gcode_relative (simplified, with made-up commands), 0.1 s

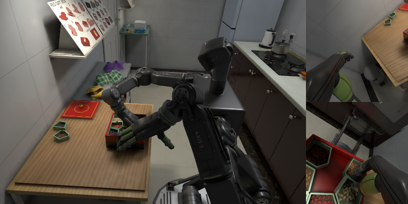R 401 -17 104, 11 -2 -99, -98 18 -11, 3, tips 14 35 125, 23 52 125, 6 54 125, -10 43 56, -22 42 50. L 301 330 342, -1 1 -100, -100 0 1, 96, tips 15 30 113, 21 -123 113, 4 -124 114, -12 -124 110, -29 -119 91. Base. Camera 282 786 798, 1 -84 -54, -100 -4 4

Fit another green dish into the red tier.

T1 G91 G1 X0.6 Y-0.3 Z8.5 A0.0 B0.0 C0.0 S15.5
T1 M100 (thumb) 0.9 -1.1 -0.3
T1 M100 (index) -0.1 1.1 -1.6
T1 M100 (middle) 0.0 1.3 -0.4
T1 M100 (ring) 0.0 -3.0 1.0
T1 M100 (little) 0.3 -1.2 4.5
T2 G91 G1 X0.4 Y0.0 Z-0.1
